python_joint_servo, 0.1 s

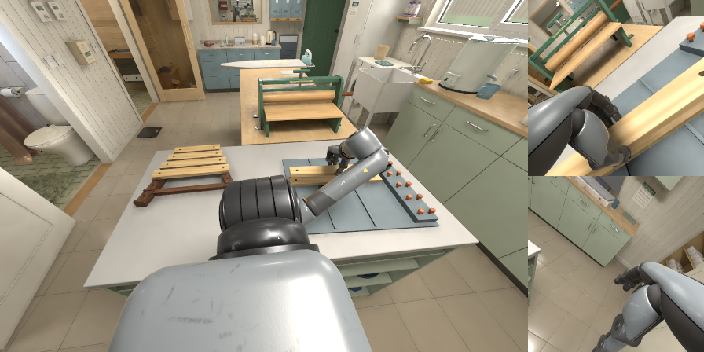R joints 80 53 -44 95 -117 94 -129, 586 -68 339, 0 0 -100, 100 0 0, 96, tips 17 -13 122, 29 106 123, 6 107 125, -18 107 121. L joints 6 21 25 109 -18 -105 56, 412 575 108, 0 1 -100, -6 -100 -1, 40, tips 17 -19 123, 26 -75 125, 6 -75 125, -13 -42 57. Torso joints 710. Base. Head 83 45. Camera 60 81 588, 8 70 -70, 99 -12 0
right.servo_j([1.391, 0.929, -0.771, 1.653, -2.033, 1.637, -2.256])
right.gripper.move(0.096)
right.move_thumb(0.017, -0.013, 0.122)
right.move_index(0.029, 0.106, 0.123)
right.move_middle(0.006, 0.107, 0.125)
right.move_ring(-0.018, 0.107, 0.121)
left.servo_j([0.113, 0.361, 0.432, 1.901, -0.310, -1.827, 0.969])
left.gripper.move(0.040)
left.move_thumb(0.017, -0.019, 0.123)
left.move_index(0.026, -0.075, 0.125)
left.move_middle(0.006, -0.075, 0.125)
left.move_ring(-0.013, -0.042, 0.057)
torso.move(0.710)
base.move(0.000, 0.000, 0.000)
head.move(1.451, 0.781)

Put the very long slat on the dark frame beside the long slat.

right.servo_j([1.393, 0.930, -0.770, 1.653, -2.032, 1.638, -2.257])
left.servo_j([0.108, 0.436, 0.520, 1.810, -0.242, -1.741, 0.921])
left.gripper.move(0.025)
left.move_thumb(0.018, -0.035, 0.120)
left.move_index(0.025, -0.065, 0.123)
left.move_middle(0.006, -0.066, 0.122)
left.move_ring(-0.013, -0.041, 0.058)
